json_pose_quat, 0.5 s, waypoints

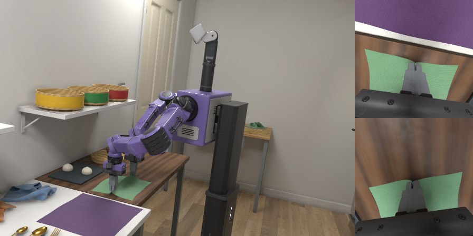R 338 150 834, 0 0 -100, -98 -19 0, 2. L 297 372 834, 0 -1 -100, 98 19 0, 2. Base. Camera -567 1549 1457, 43 -88 -18, -88 -45 11
{"right": {"position": [0.338, 0.150, 0.834], "rotation": [0.002, 0.770, -0.638, 0.002], "gripper": 0.002}, "left": {"position": [0.297, 0.372, 0.834], "rotation": [0.003, 0.638, 0.770, -0.002], "gripper": 0.002}, "base": [0.000, 0.000, 0.000]}

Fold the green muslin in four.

{"right": {"position": [0.354, 0.139, 0.893], "rotation": [0.003, 0.770, -0.638, 0.002], "gripper": 0.001}, "left": {"position": [0.314, 0.359, 0.892], "rotation": [0.003, 0.638, 0.770, -0.003], "gripper": 0.001}}
